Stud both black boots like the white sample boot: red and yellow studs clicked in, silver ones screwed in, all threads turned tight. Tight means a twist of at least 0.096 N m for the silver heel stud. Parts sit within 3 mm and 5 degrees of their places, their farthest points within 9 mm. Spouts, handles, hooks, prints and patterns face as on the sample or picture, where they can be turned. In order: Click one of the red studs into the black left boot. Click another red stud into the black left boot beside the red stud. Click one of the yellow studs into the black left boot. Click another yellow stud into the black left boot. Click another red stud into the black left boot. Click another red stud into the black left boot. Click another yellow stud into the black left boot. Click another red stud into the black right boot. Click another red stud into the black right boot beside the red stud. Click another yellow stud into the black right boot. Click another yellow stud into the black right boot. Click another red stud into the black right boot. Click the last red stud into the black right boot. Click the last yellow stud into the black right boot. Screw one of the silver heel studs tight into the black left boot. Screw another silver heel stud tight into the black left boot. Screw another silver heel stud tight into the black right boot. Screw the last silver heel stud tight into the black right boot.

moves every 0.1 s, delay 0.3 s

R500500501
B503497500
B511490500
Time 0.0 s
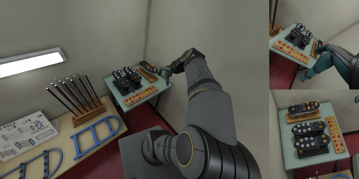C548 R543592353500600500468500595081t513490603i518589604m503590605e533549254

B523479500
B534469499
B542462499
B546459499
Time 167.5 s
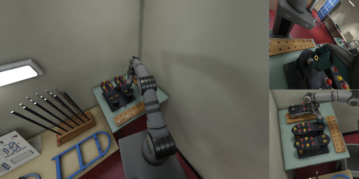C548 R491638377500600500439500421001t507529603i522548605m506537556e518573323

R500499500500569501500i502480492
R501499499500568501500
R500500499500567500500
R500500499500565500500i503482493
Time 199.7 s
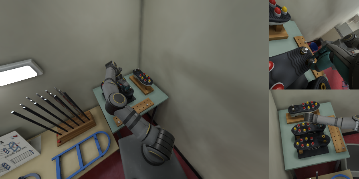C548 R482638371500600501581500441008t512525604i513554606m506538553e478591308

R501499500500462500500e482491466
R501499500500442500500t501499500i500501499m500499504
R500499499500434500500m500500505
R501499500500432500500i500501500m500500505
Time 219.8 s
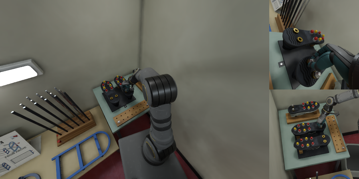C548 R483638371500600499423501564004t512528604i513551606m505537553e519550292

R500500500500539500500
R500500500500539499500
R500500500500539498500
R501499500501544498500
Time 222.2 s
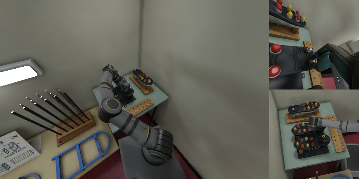C548 R483639371501600501598500481003t506528603i515550605m505537552e473588297

R501499500500500500500
hold
Rt519536479i507467480
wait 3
Rt520537478i507468481
hold
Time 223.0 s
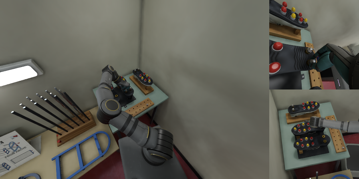C548 R483639371501600501599499483004t507527604i514550605m505537552e473588296

hold
Rt515526489i504477489
R500499500499500501500t504506499i501494499
Rt500499500i500501500
Rt500499500i500501500
R501499499500501501500t501498499i500501499
R501496499t501498499i499501499
R501488499t502494500i499506499m500499502
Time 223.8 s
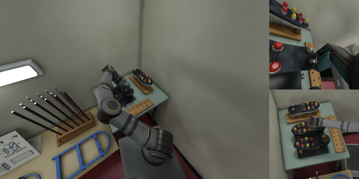C548 R483638371500600500599500484007t506525604i514552606m505537552e473587297

R500480500500497500500t504496501i499505500m500499505
R500482501500480500500t504496501i499505500
R501489501500460500500t503499501i499502500m500500505
R501497500500445500500t502500500i499500500m500500505
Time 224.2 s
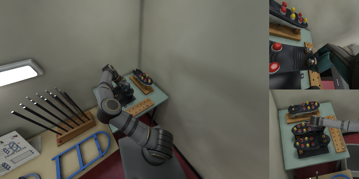C548 R483635371499600500599501483013t508521604i513557605m505537554e474586296

R501499499500440500500t502501500i500499500m500500505
R501500500500439500500m500500502
R501500500500439500500m500500502e528459465
R501500500501439500500
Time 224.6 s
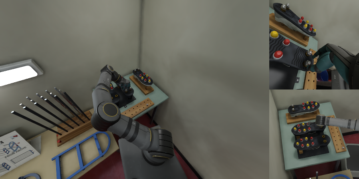C548 R483633371499600499593501537015t512520604i512559605m505536561e475576283

R501500501501439500500
R501500501501439500500
R501501501500440500500
R501500501500446500500
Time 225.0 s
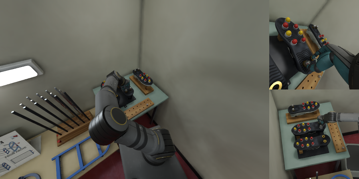C548 R483633371500600499544501590014t513520604i513558605m505536562e487561274

R500499501500453500500
R500497501501458500500
R501497501501459500500
R501497501500458501500
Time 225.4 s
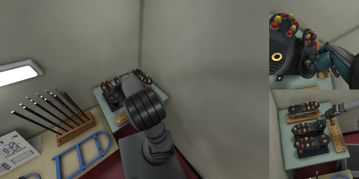C548 R483634371501600498485502599014t513520604i513558605m505536562e507551279

R500498501500456501500
R499499501500450501500
R500500501500444501500
R500500501500440501500
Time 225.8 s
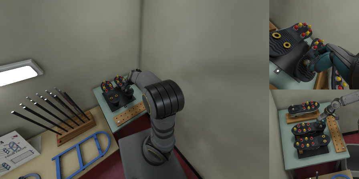C548 R483633371501600499435502576014t513520604i513558605m505536562e518549287

R500499499500443501500e486519538
R499493492500459500500
R496488480500476500500
R492489462500485500500
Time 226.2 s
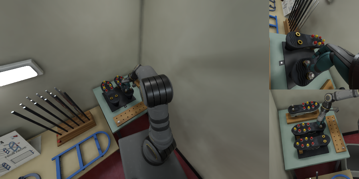C548 R482633371501600500402501518014t513520604i513558605m505536562e515554298

R488496448500486500500
R486509439499483500500
R485520438499483500500
R486531441499482500500
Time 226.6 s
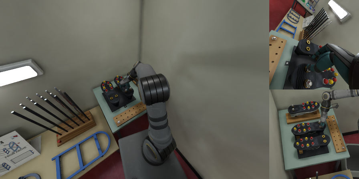C548 R480630360500600501400500492014t513520604i513558605m505536562e516552294

R486537444500482500500
R487542447500482500500
R488543449500482500500
R489544451499482500500
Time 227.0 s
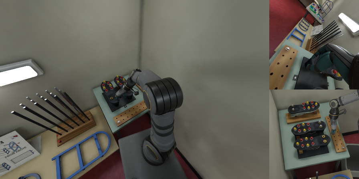C548 R476637342500600501404500473014t513520604i513558605m505536562e519549288

R490544456499484500500
R493541469499487500500
R496536483500491500500
R499523494
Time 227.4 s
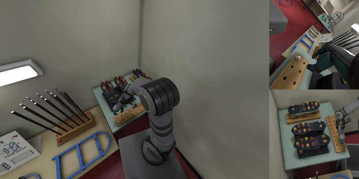C548 R471654322500600500413500451014t513520604i513558605m505536562e515550289

hold
hold
hold
hold
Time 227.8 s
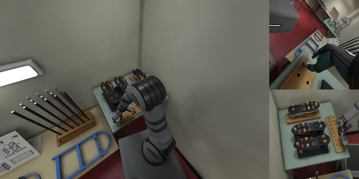C548 R470664317500600500417500444014t513520604i513558605m505536562e510553294

hold
R500500501
R500500502
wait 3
R501507500
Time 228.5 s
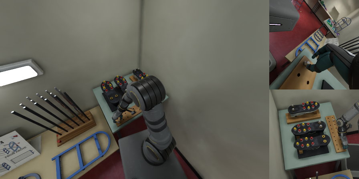C548 R470664318500600501417500444014t513520604i513558605m505536562e510553294

R501513500
R501518500
R501517501t500502500i500497500
R500511500t500505500i500495500
Ri500495500
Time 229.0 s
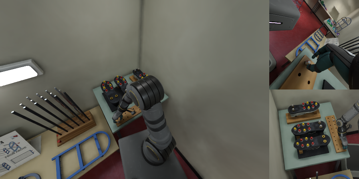C548 R470666318500600501417500444014t513520604i513558605m505536562e508555296

R500501500t500504500i500494500
Rt500504500i500494500e496501498
R501500501t500500499i500498500
Rt501505499i501495498m500501499
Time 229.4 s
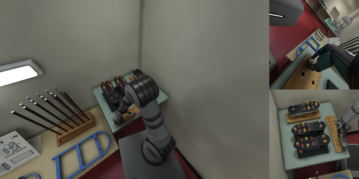C548 R470670318500600501417500444008t513524604i513554606m505536562e507556298

Rt501509497i502491496m500500498
Rt501512497i502488496m500500497
Ri502489496
Rt501512497m500500497
